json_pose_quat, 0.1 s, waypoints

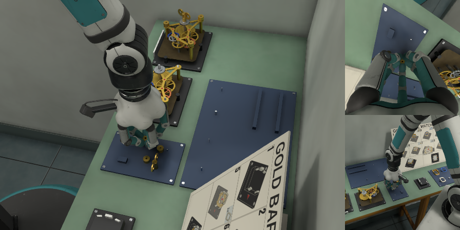R 467 -120 36, 0 -1 -100, 87 49 0, 10, tips 0 -13 146, 12 -4 146, 8 10 146, -8 11 146, -13 -4 146. Base. Camera 421 -609 711, 14 61 -78, 95 -30 -6
{"arm": {"position": [0.467, -0.120, 0.036], "rotation": [0.003, 0.507, 0.862, -0.001], "gripper": 0.010, "thumb": [0.000, -0.013, 0.146], "index": [0.012, -0.004, 0.146], "middle": [0.008, 0.010, 0.146], "ring": [-0.008, 0.011, 0.146], "little": [-0.013, -0.004, 0.146]}, "base": [0.000, 0.000, 0.000]}

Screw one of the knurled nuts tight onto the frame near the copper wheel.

{"arm": {"position": [0.474, -0.112, 0.050], "rotation": [-0.001, 0.413, 0.911, -0.003], "gripper": 0.000, "thumb": [0.000, -0.008, 0.144], "index": [0.005, -0.002, 0.142], "middle": [0.003, 0.004, 0.142], "ring": [-0.003, 0.004, 0.142], "little": [-0.005, -0.001, 0.142]}}
